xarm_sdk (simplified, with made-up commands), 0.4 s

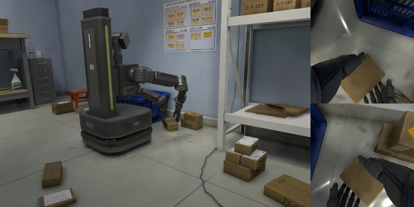R 498 -115 96, -62 51 -59, 60 -17 -78, 21, tips 54 76 72, 26 106 94, 5 113 100, -17 107 95, -38 90 83. L 487 -106 95, 76 -29 -59, 44 -44 78, 16, tips 50 -79 70, 26 -103 96, 5 -111 101, -17 -107 96, -37 -88 84. Base. Camera -994 -1342 673, 71 67 -22, 68 -73 -3
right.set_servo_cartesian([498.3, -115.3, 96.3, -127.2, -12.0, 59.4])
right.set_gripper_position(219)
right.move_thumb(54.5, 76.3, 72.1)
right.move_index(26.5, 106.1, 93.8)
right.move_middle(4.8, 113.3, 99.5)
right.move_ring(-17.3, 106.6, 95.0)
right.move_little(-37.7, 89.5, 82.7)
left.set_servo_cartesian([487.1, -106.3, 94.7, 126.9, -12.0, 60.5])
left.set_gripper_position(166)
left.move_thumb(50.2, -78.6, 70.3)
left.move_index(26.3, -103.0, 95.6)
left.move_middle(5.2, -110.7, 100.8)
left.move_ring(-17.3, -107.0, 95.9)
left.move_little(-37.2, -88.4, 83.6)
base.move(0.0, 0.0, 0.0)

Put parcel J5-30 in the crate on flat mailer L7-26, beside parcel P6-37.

right.set_servo_cartesian([493.3, -111.9, 156.8, -125.9, -12.0, 59.0])
right.set_gripper_position(110)
right.move_thumb(58.1, 74.1, 73.1)
right.move_index(26.5, 104.0, 95.7)
right.move_middle(4.7, 110.4, 100.5)
right.move_ring(-16.6, 104.0, 96.0)
right.move_little(-37.3, 88.4, 83.0)
left.set_servo_cartesian([491.3, -109.0, 156.3, 125.6, -11.8, 61.1])
left.set_gripper_position(7)
left.move_thumb(49.9, -78.6, 70.0)
left.move_index(24.4, -98.5, 97.8)
left.move_middle(4.1, -104.5, 103.9)
left.move_ring(-17.2, -111.0, 91.9)
left.move_little(-35.8, -83.7, 85.8)
